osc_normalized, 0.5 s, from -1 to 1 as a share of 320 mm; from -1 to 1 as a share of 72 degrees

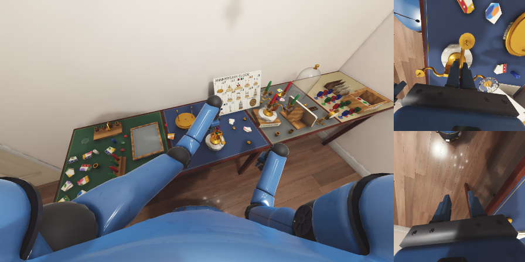R 394 -406 824, 0 0 -100, 66 75 0, 41. L 589 -92 955, 0 0 -100, 95 30 0, 9. Base. Head -1 54. Camera 103 -1 1621, 58 -1 -81, -1 -100 0

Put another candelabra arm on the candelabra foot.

[0.000, 0.000, 0.000, 0.000, 0.000, 0.000, 0.13, 0.006, -0.037, -0.059, 0.003, -0.003, 0.000, 1.00, 0.000, 0.000, 0.000, 0.000, 0.000]
